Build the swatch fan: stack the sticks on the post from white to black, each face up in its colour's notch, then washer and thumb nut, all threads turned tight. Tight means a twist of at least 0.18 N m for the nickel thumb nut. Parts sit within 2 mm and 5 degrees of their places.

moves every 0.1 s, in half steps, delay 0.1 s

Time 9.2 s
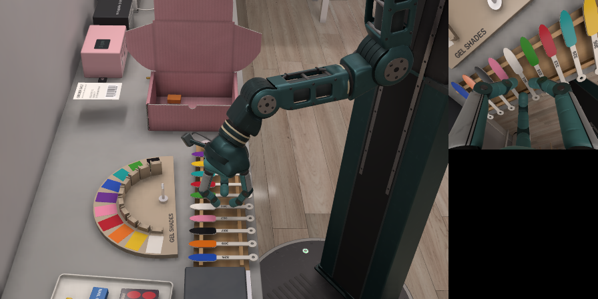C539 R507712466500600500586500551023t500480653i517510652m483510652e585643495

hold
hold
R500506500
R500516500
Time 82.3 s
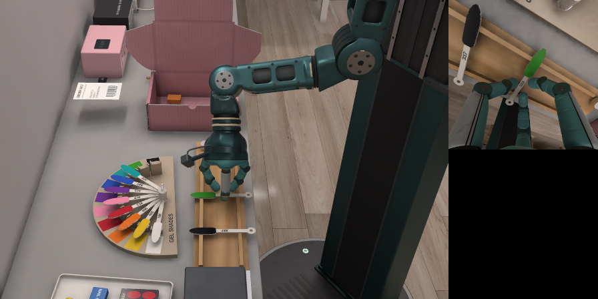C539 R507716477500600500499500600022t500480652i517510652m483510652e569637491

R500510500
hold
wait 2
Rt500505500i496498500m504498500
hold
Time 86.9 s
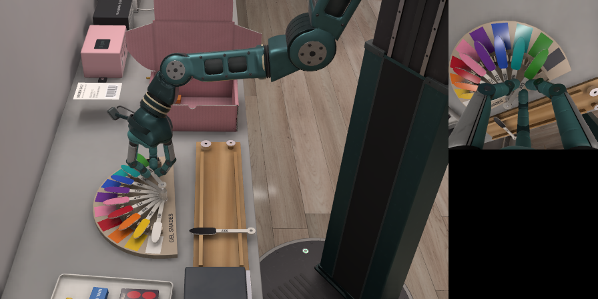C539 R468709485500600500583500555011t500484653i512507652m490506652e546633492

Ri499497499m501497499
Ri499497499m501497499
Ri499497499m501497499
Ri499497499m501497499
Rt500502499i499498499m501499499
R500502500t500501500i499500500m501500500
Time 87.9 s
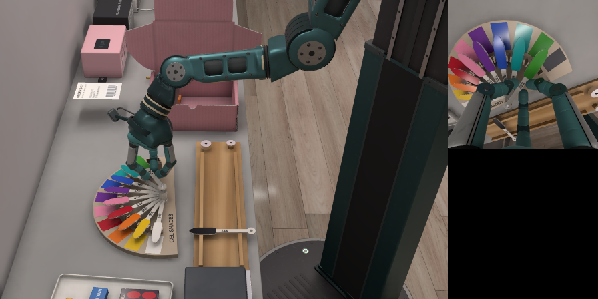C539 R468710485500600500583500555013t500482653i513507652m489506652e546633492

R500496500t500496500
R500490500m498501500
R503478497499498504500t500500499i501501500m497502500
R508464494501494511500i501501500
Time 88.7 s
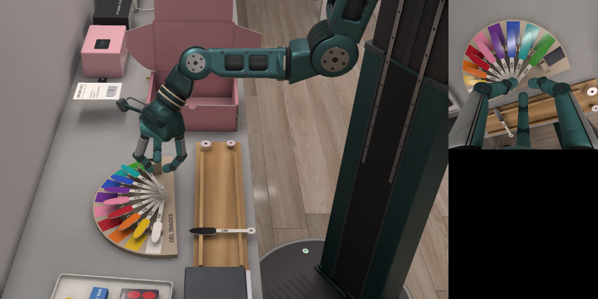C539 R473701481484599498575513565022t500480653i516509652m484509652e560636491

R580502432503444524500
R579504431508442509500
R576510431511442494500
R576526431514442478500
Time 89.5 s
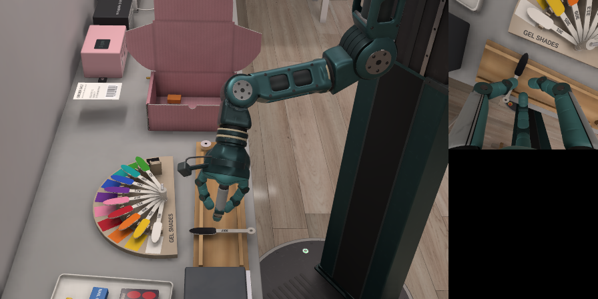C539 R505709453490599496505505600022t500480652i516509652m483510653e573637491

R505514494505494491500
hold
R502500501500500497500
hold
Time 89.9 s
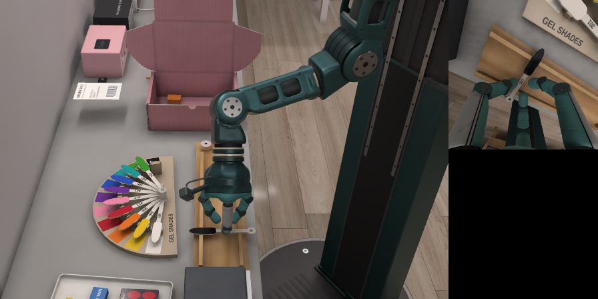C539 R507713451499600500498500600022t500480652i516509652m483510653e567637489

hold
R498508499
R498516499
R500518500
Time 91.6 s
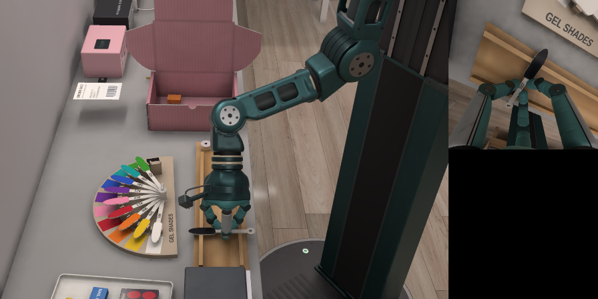C539 R507718451500600500499500600013t500484653i513507654m487507654e565636488

Rt500506498i496498497m506496497
R500498500i497498498
R500494500499500502500
R499486502499502504500m503497499
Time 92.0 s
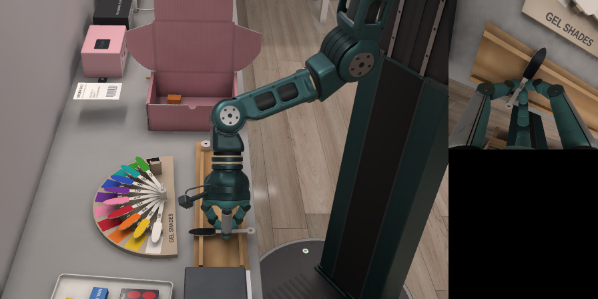C539 R507718451500600500499500600010t500484653i510506652m489506652e565636489

R494466510494508510500m502497499
R486448519487518518500i498498499m502497499
R468440536483538525500i498498498m502497498
R452440551481554528500i498498498m502497498
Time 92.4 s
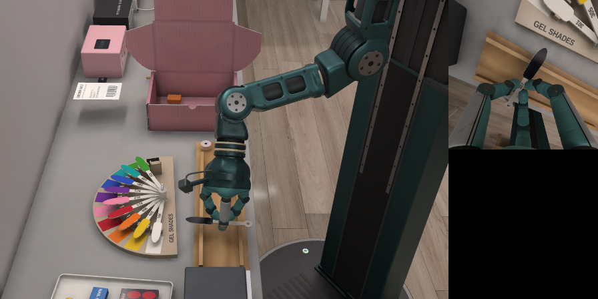C539 R505711452492600495506506600010t500484653i510506652m489506653e572637491

R443456559480564525500i498497499m502497498
R436476564483568520500i498497499m502497499
R432490566485570508500i498497499m502497499
R432498566488570495500i498497499m502497499
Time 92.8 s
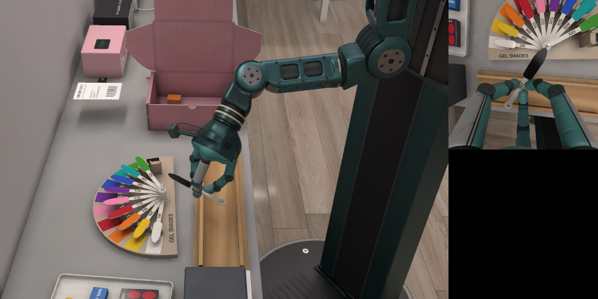C539 R493701465470595490547524585010t500484653i510506652m489506652e582636492

R431502564492570482500i499497499m502496499
R432502563494568471500i499497499m502496499
R439506555498560466500i499497499m502496499
R448512545501550466500i499497499m502496498
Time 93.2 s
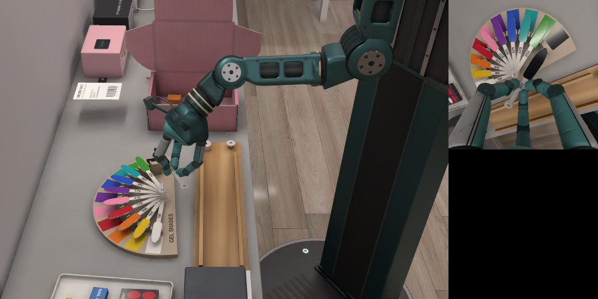C539 R479701479479598496585520548010t500484653i510506652m489506653e571637491

R468512528502532473500i499497499m502496498
R484510512502516483500i499497499m502496498
R496510505502506491500t500506498i499497499m501497499
R500508500i499497499m501497499
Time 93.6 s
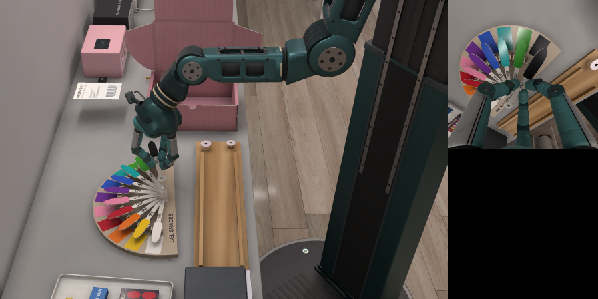C539 R471704486499600500597502524010t500484653i510506652m490506652e554635491

R501506498500500500500i499497499m502497499
R501506498i499497499m502496499
Ri499497499m502496499
Ri499497499m502496498
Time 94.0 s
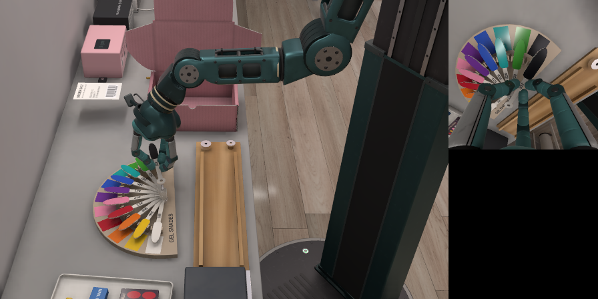C539 R471705486500600500597500524010t500484653i510506652m489506653e553635491

R500500500i499497499m502496498
Ri499497499m502496498
Ri499497499m502497499
R503502500i499497499m502497499
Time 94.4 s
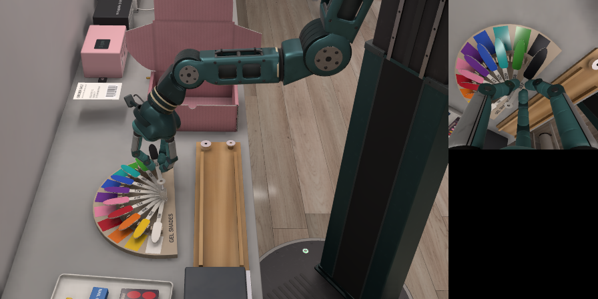C539 R471705486500600500597500524010t500484653i510506652m490506653e553635491

R504504498500502500500i499497499m502497499
R503506500i499497499m502496498
R500506500i499497499m502496498
R500508500i499497499m502496498
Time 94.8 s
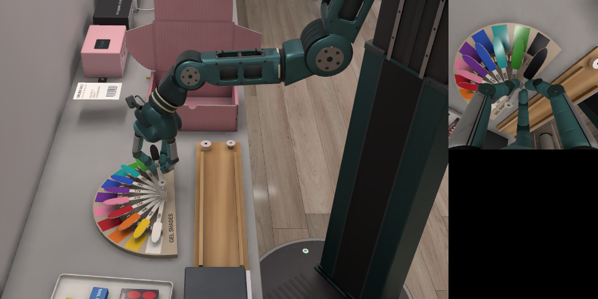C539 R472706486500600500597500523010t500484653i510506652m489506653e554635491

R500510500i499497499m502497499
R500508500i499497499m502497499
R500506500i499497499m502497499
R500504500i499497499m502496498
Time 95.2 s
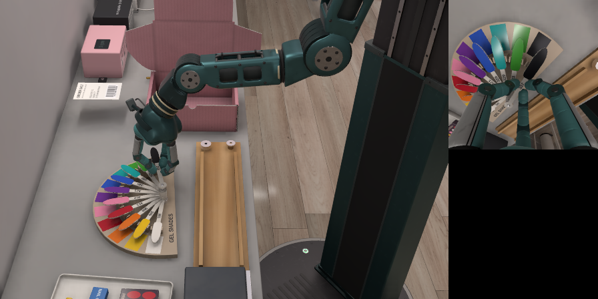C539 R472708486500600500597500523010t500484653i510506652m489506653e553635491

Ri499497499m502496498
Ri499497499m502496498
Ri499497499m502497499
Rt500504498i499498499m501497499
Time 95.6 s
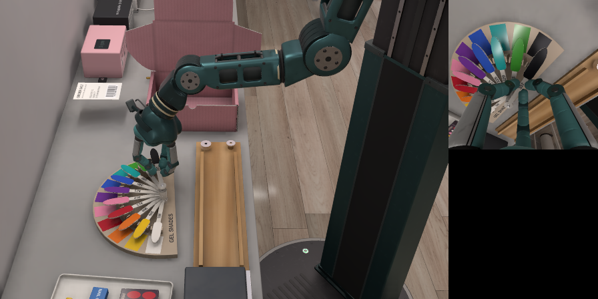C539 R472708486500600500597500523010t500484653i510506652m490506652e553635491

R500502500t500501500i500499500m500499500
Rt500499500i501500500m499500500
R500502500t500499500i501501500
R500502500t500498500i502501500m498501500
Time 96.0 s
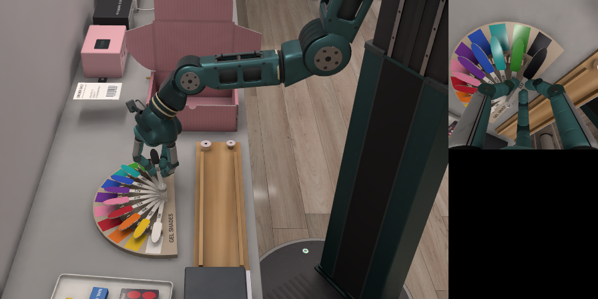C539 R472709486500600500597500523011t500483654i511506653m489506653e553635491

Rt500498500i503501500m498501500
R500498500t500494500i506504500m493504500
R500492500t500492500i507504500m493504500
R502484501t500496499
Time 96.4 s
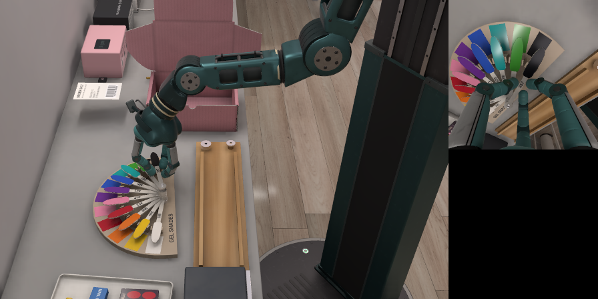C539 R472709486500600500597500523018t500480653i514508653m486508653e553635491

R507460504501498508500t500500499
R515436510501494517500
R531420525502484525500t500502500
R548418539503474530500
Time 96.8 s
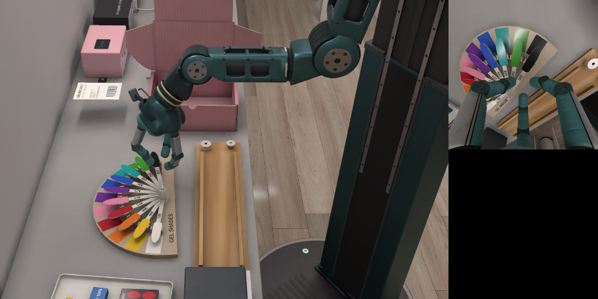C539 R473700487493600500597506525028t500477652i519511653m481511653e560636491

R563438552509466532500
R568462559515462529500
R569484561520462517500
R568502562522462506500
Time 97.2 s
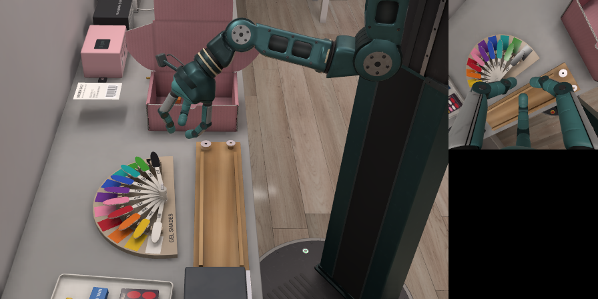C539 R485686498471596502585524547028t500478653i519511653m481511653e581636489

R566526561519460493500
R565550562516460479500
R562576562511462470500
R558592558503466463500
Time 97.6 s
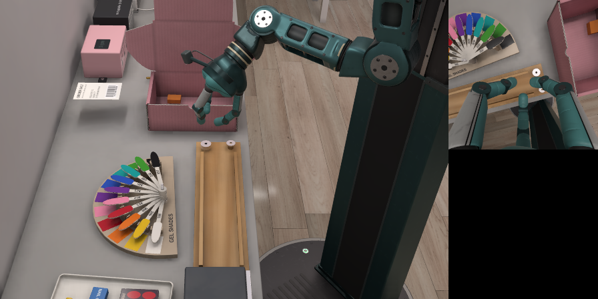C539 R500691511473596507567514573028t500478653i519511653m481511653e583636484

R544590547496472465500
R531574532494480471500
R517548517494490479500
R508522507496496489500
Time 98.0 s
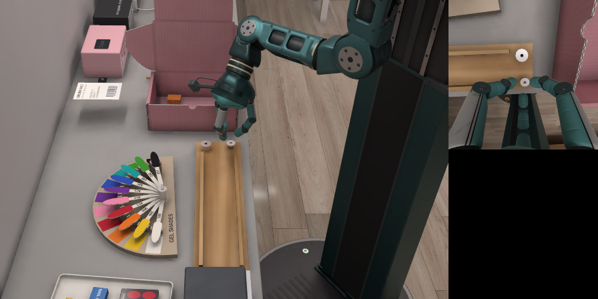C539 R511710521495600502551501586028t500478653i519511653m481511653e571637492

R503508500
hold
hold
hold
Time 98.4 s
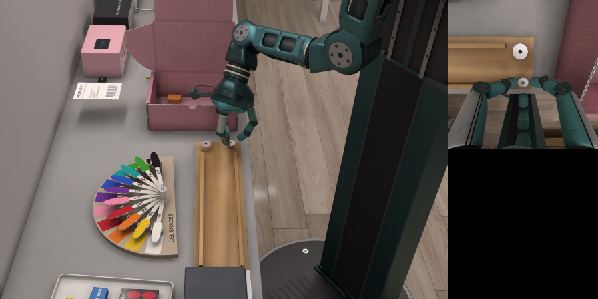C539 R512713522500600500549500587028t500478653i519511653m481511653e568637495

R500508500
R500516500
R500518500
R500518500
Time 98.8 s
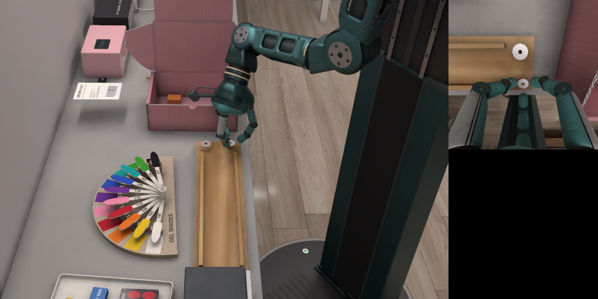C539 R512715522500600500550500587028t500478653i519511653m481511653e568637495

R500514500
R500508500
R500504500
hold
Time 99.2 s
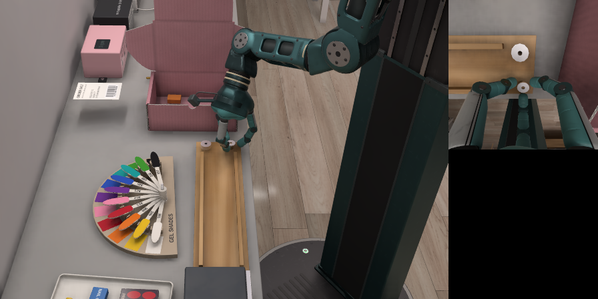C539 R512718522500600500550500587028t500478653i519511653m481511653e567637496

hold
Rt500503500i497498500m503498500
Rt500505500i495497500m505497500
Rt500505500m505497500
Rt500505500i495497500m505497500
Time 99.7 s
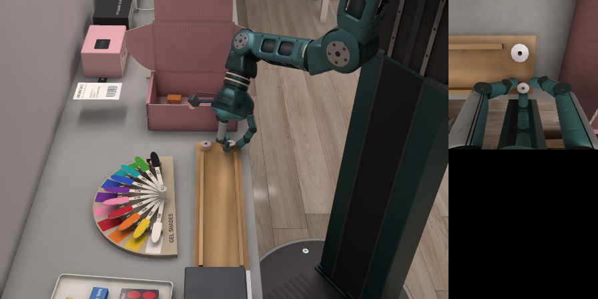C539 R512718522500600500550500587022t500481653i517510653m483510653e567637496

Rt500500499i497498500
Rt500503498i495497497m505497497
Rt500504498
R500496500
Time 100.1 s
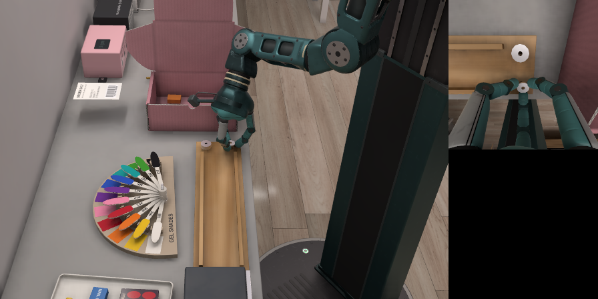C539 R512718522500600500550500587018t500482652i515509653m485508654e567637496

R498486499500498503500
R494466489505494510500t500503499
R484446476508488518500
R468428451510476528500
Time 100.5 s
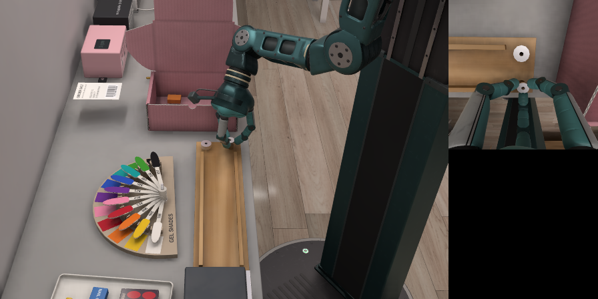C539 R511714521497600502548500588017t500483652i515508652m486508653e569637494

R453420432512464532500
R441430419511458530500
R433446412507452525500
R429468411504450514500
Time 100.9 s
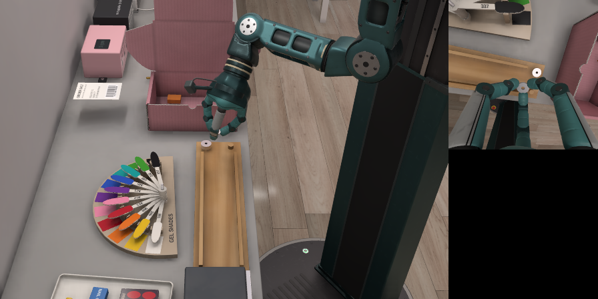C539 R501698507474596507525500597017t500482653i515508652m486508652e577637488

R424488410503452500500
R424506410503452484500
R426520414505452473500
R436530428505460470500
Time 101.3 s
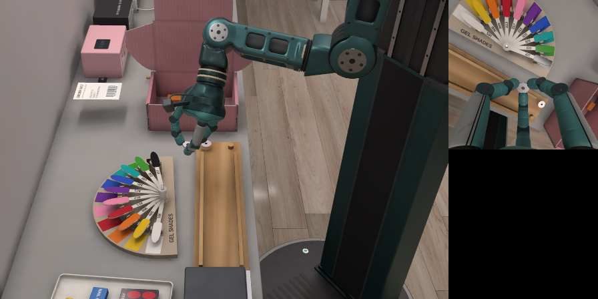C539 R485695488472596500488497599017t500482653i515508652m486508652e564636493

R449536442505470470500
R466532460504478474500
R481522476501486480500t500504498i497497498m503497498
R494514489501494487500i497497498m503497498
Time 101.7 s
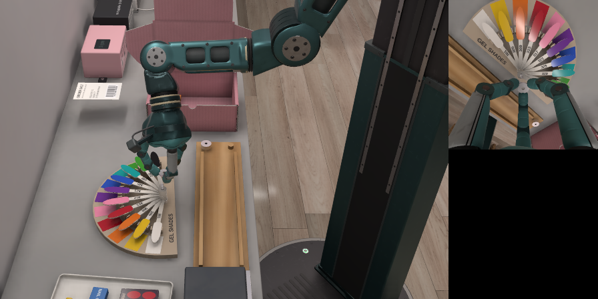C539 R474702474494600500464498593017t500482653i515508652m486508652e536629491

R498510496i497497498m503497498
R500508500i496497499m504497499
R502506501500500500500i496496499m504497499
Ri496496498m504497498
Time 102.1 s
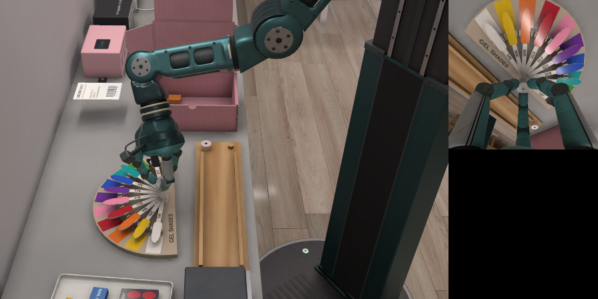C539 R474705473500600500461500592017t500483652i515509652m485508652e529625490

R499502502
hold
R500500500i496496498
Ri496496498m503497498
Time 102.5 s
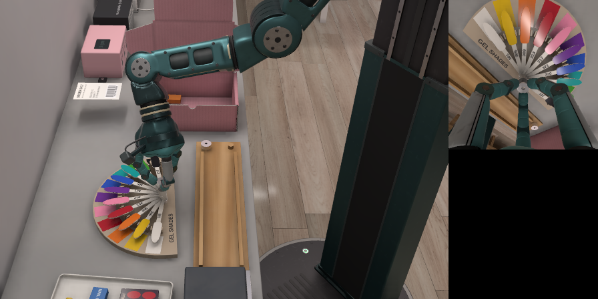C539 R473705473500600500461500592017t500483652i515508653m486508653e529625490

Ri496496498m503497498
R500504500i496496498m503497498
R500506500i496496498m504497499
R500506500i496496498m504497499
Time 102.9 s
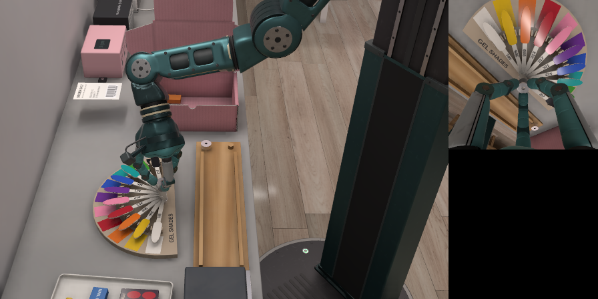C539 R474706473500600500461500592017t500483652i515509653m485508652e529625490

R500508500i496496498
R500512500i496496498m504497498
R500512500i496496498m504497498
Ri496496498m504497498
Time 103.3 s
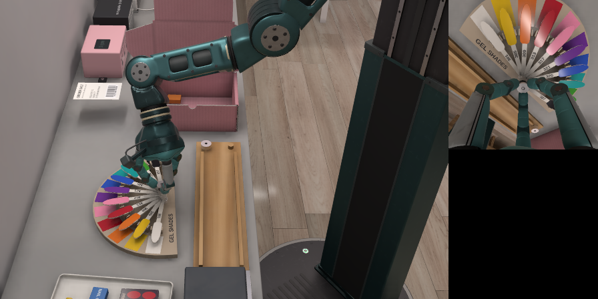C539 R474708473500600500461500592017t500483652i515508653m485508653e527624490

Ri496496498m504497498
Ri496496498m504497498
Ri496496498m504497498
Rt500502499i498498499m502498499
R500502500t500499500i499500500m500500501
R500504500i501500500m499501500
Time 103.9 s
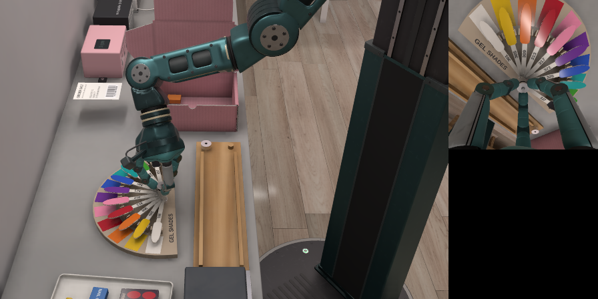C539 R474709473500600500461500592018t500483652i515509653m485509653e527624490

Rt500498500i502501500m499501500
Rt500498500i502501500m498501499
Rt500497500i503502500m497502500
R500494500t500496500i505503500m494503500
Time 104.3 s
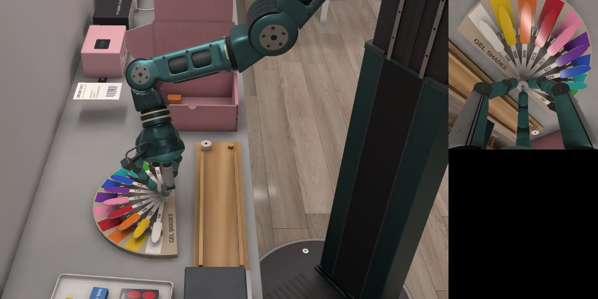C539 R473709473500600500461500592022t500480652i517510653m483510653e527624490

R500488500
R503480503499500504500t500498500m497501499
R508466509498498511500t500499500
R518464529499498523500
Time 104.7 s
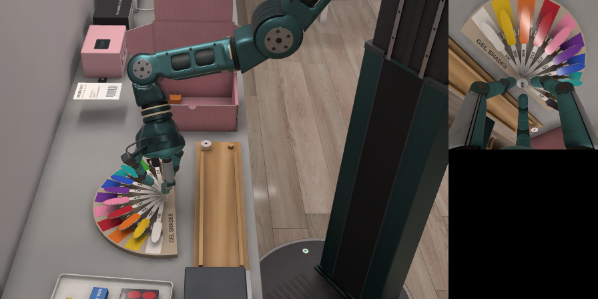C539 R474705474497600499461499592031t500476652i521512653m479512653e529625491

R531476553498496533500
R543488575500494537500
R548496587505494534500
R549500593510494522500
